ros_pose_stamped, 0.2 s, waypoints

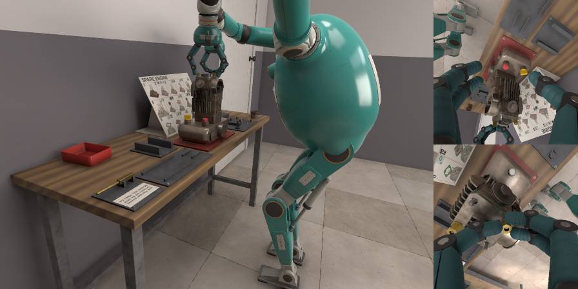R 417 76 975, 0 0 -100, -75 -66 0, 5, tips 0 -12 130, 12 7 131, -12 13 131. L 327 325 1002, 11 -24 -97, 91 42 0, 63, tips 0 41 145, 12 -39 147, -12 -39 147. Base. Camera -89 1158 1063, 38 -86 -33, -91 -42 4
right_pose: {position: {x: 0.4174, y: 0.0759, z: 0.9753}, orientation: {x: -0.910, y: 0.415, z: -0.001, w: 0.000}}
right_gripper: {position: 0.0053}
right_thumb: {thumb_x: 0.0000, thumb_y: -0.0125, thumb_z: 0.1298}
right_index: {index_x: 0.0115, index_y: 0.0068, index_z: 0.1307}
right_middle: {middle_x: -0.0115, middle_y: 0.0129, middle_z: 0.1311}
left_pose: {position: {x: 0.3268, y: 0.3255, z: 1.0023}, orientation: {x: 0.534, y: 0.835, z: -0.070, w: 0.111}}
left_gripper: {position: 0.0628}
left_thumb: {thumb_x: 0.0000, thumb_y: 0.0406, thumb_z: 0.1455}
left_index: {index_x: 0.0115, index_y: -0.0394, index_z: 0.1467}
left_middle: {middle_x: -0.0115, middle_y: -0.0391, middle_z: 0.1466}
base: {forward: 0.0000, left: 0.0000, turn_left: 0.000}

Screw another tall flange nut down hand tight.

right_pose: {position: {x: 0.4148, y: 0.0750, z: 0.9753}, orientation: {x: -0.774, y: 0.633, z: -0.001, w: 0.000}}
right_gripper: {position: 0.0000}
right_thumb: {thumb_x: 0.0000, thumb_y: -0.0085, thumb_z: 0.1278}
right_index: {index_x: 0.0115, index_y: 0.0058, index_z: 0.1297}
right_middle: {middle_x: -0.0115, middle_y: 0.0079, middle_z: 0.1301}
left_pose: {position: {x: 0.3268, y: 0.3255, z: 1.0027}, orientation: {x: 0.534, y: 0.835, z: -0.070, w: 0.112}}
left_gripper: {position: 0.0633}
left_thumb: {thumb_x: 0.0000, thumb_y: 0.0407, thumb_z: 0.1455}
left_index: {index_x: 0.0115, index_y: -0.0400, index_z: 0.1467}
left_middle: {middle_x: -0.0115, middle_y: -0.0393, middle_z: 0.1466}
base: {forward: 0.0001, left: 0.0000, turn_left: 0.000}
